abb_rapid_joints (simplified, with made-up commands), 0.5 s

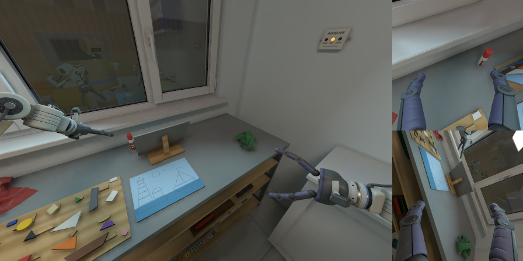R joints 72 67 -85 110 -8 25 99, 454 -157 210, 33 92 -19, 50 0 87, 126, tips 0 -74 146, 0 74 147. L joints 56 72 -21 86 -80 -33 -162, 495 616 197, 62 28 -73, 41 -91 0, 126, tips 0 75 146, 0 -74 147. Torso joints 413. Base. Head 14 31. Camera 118 22 545, 82 21 -53, 25 -97 0
T_ROB_R: MoveAbsJ [72.4,66.5,-84.6,109.5,-8.3,24.7,98.9], v10, fine, tool0;
T_ROB_R: g_MoveTo 126.1;
T_ROB_R: Set_thumb [0.0,-74.4,146.1];
T_ROB_R: Set_index [0.0,73.7,146.7];
T_ROB_L: MoveAbsJ [55.6,72.0,-21.5,86.4,-80.3,-33.4,-161.7], v10, fine, tool0;
T_ROB_L: g_MoveTo 126.1;
T_ROB_L: Set_thumb [0.0,74.5,146.0];
T_ROB_L: Set_index [0.0,-74.1,146.5];
Set_torso [413.2];
Set_base [0.0,0.0,0.0];
Set_head [14.2,31.4];

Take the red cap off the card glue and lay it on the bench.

T_ROB_R: Set_index [0.0,73.6,146.8];
T_ROB_L: MoveAbsJ [55.4,72.1,-21.4,86.5,-80.1,-33.3,-161.7], v300, fine, tool0;
Set_base [18.7,-12.2,-6.5];
